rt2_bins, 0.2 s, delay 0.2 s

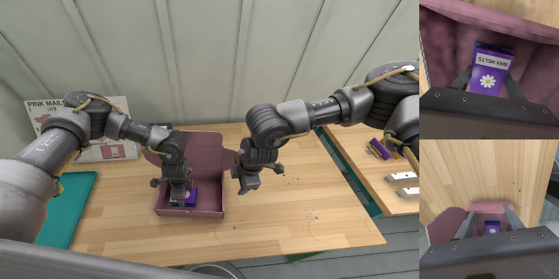R 417 -52 163, 8 10 -99, -96 -27 -10, 60. L 400 157 30, 0 0 -100, 100 9 0, 68. Base. Head 8 49. Camera 127 11 714, 64 9 -76, 14 -99 0

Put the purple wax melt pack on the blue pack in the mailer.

0 128 128 128 128 128 128 115 128 128 128 128 128 127 71 128 128 128 128 128
